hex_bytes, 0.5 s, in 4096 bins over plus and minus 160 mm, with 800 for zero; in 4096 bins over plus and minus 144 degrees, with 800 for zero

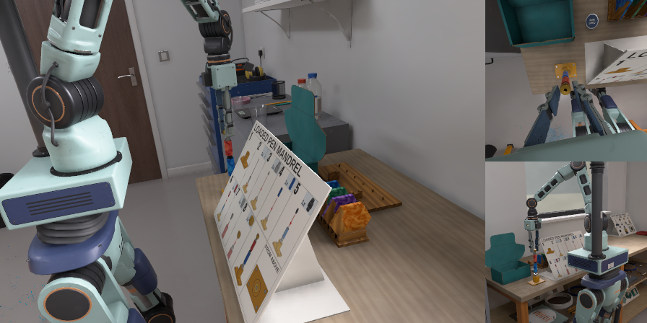R -73 271 914, -1 100 0, 37 0 -93, 32. Base. Camera 501, -4 39 92, 100 9 0

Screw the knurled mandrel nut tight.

800800800800801803FF5800800800
